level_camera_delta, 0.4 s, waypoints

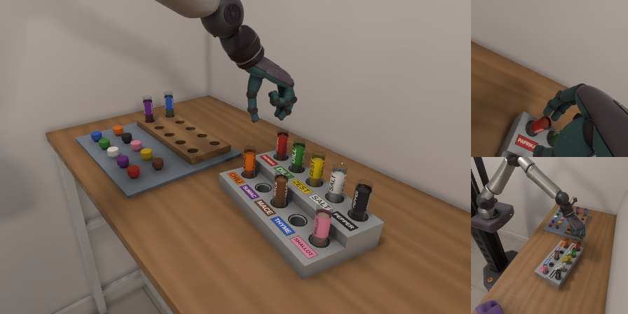R 76 273 692, 0 100 0, 92 0 39, 44, tips 15 17 125, 23 76 126, 6 76 125, -10 40 66, -22 39 60. Base. Camera 435, 1 48 88, 100 -2 0

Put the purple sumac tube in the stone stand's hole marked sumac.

R366494606500491500499t500500500i500500500r500500500l500500500 B500500500
